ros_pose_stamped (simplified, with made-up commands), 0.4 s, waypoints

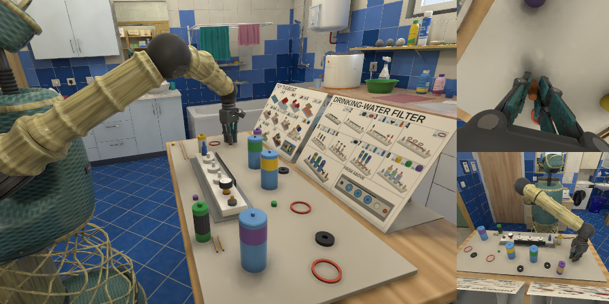R 785 172 41, 0 0 -100, -90 -44 0, 17. Base. Camera 495 -935 431, 22 90 -37, 96 -26 -5
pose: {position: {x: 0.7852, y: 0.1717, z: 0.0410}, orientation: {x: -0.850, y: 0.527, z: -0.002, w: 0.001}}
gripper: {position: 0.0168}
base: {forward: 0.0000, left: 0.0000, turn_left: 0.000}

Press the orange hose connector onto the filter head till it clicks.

pose: {position: {x: 0.7830, y: 0.1618, z: 0.0617}, orientation: {x: -0.849, y: 0.528, z: -0.002, w: 0.002}}
gripper: {position: 0.0094}
